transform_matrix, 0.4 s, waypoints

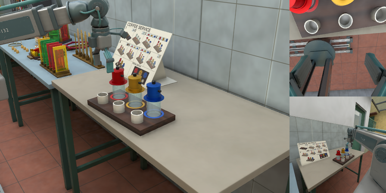R 469 -292 203, 0 0 -100, -5 -100 0, 96. Base. Camera -68 -1295 585, 54 74 -41, 81 -59 -2
matrix: 0.999 -0.047 0.000 0.469 -0.047 -0.999 -0.002 -0.292 0.000 0.002 -1.000 0.203; gripper: 0.096
base: 0.000 0.000 0.000

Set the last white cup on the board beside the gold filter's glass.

done
